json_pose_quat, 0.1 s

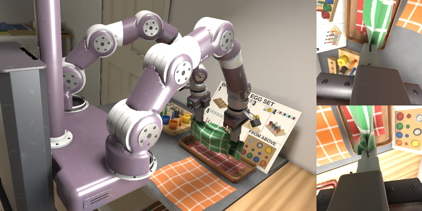R 567 -184 978, 29 0 -96, 96 0 29, 2. L 565 1 978, 30 0 -95, -95 0 -30, 2. Base. Camera -264 -609 1474, 62 66 -42, 76 -64 11
{"right": {"position": [0.567, -0.184, 0.978], "rotation": [0.105, 0.698, 0.701, 0.105], "gripper": 0.002}, "left": {"position": [0.565, 0.001, 0.978], "rotation": [0.106, -0.700, 0.699, -0.107], "gripper": 0.002}, "base": [0.000, 0.000, 0.000]}

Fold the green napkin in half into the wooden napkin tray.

{"right": {"position": [0.605, -0.183, 0.976], "rotation": [0.139, 0.692, 0.695, 0.138], "gripper": 0.004}, "left": {"position": [0.604, 0.002, 0.977], "rotation": [0.140, -0.693, 0.693, -0.141], "gripper": 0.000}}
